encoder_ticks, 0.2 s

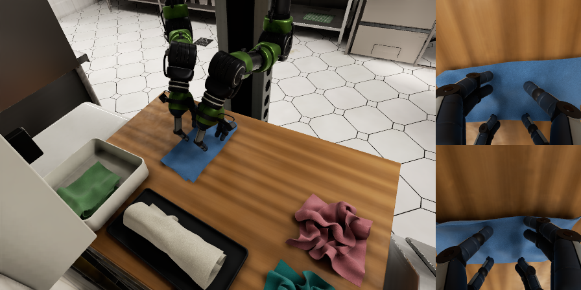R joints -39 11 97 -18 -73 -139, 489 93 29, -4 14 -99, -100 -3 3, 45, tips 0 -32 146, 12 31 147, -12 31 147. L joints -1 -1 112 13 -74 168, 500 180 30, -6 -7 -100, 96 -26 -4, 46, tips 0 32 146, 12 -31 147, -12 -31 147. Torso joints 686. Base. Camera 960 510 600, -57 -39 -72, -49 87 -7
1602,2168,3151,1845,1219,462,45,0,-32,146,12,31,147,-12,31,147,2035,2032,3319,2190,1205,3962,46,0,32,146,12,-31,147,-12,-31,147,686,0,0,2048

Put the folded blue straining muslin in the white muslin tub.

1602,2166,3141,1843,1230,469,46,0,-32,146,12,30,147,-12,31,147,2034,2028,3310,2191,1218,3960,46,0,32,146,12,-31,147,-12,-31,147,686,0,0,2048
